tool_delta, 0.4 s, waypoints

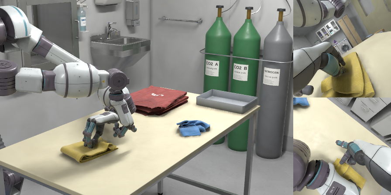R -141 680 1706, -47 82 33, 66 57 -48, 0, tips 81 108 104, 24 68 156, 8 54 93. L -247 725 1684, -33 85 -42, 52 53 67, 4, tips 21 -46 153, 30 -70 154, 6 -71 155. Base. Camera 764, 0 29 96, 100 0 0

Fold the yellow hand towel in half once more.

R490497499500500500500t458448495i495498498m500500500 L500500500500500500502t501502501i500500500m500501500 B500500500
